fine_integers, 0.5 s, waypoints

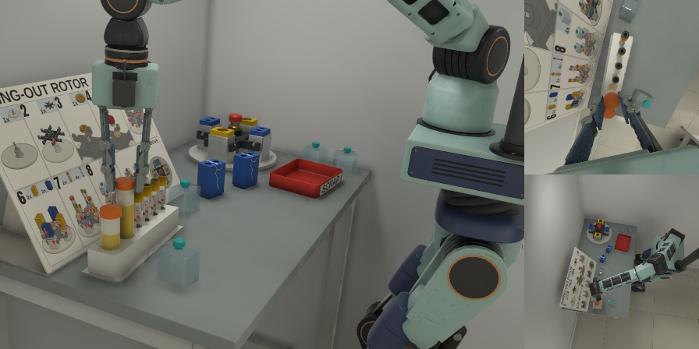R 497 433 148, 0 0 -100, -85 -52 0, 31. Base. Camera -4 1139 468, 33 -88 -33, -92 -38 9
49748,43343,14783,-27362,15374,-52,3110,0,0,0

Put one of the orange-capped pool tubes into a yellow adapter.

50152,40048,29657,-27381,15386,-28,2698,1,3,0
